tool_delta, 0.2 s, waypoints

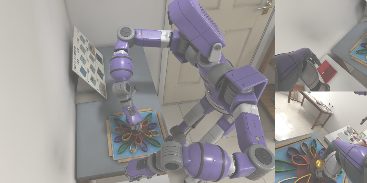R -14 1039 714, 0 100 0, 52 0 -85, 14, tips 14 26 124, 15 67 125, 6 43 67, -10 40 59. L -3 884 388, 0 100 -1, 100 0 -8, 41, tips 15 -8 124, 15 -85 125, 6 -43 74, -10 -41 66. Base. Camera 1106, 0 74 68, 100 1 0

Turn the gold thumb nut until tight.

R500500500499500528486t502512496i502486496m500500498r500501498 L500500501500500500499t500500500i500500500m500500500r500500500 B500500500
